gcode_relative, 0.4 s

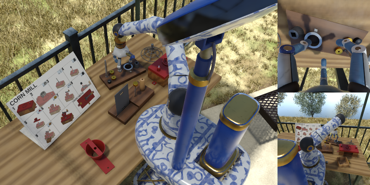R 585 -176 77, 0 -1 -100, 50 87 -1, 76, tips 0 -46 147, 39 23 146, -40 23 146. Base. Camera -272 623 1233, 43 -47 -77, -74 -67 0

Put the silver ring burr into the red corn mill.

G91 G1 X-3.7 Y-6.1 Z6.9 A0.0 B0.0 C-8.8 S75.9
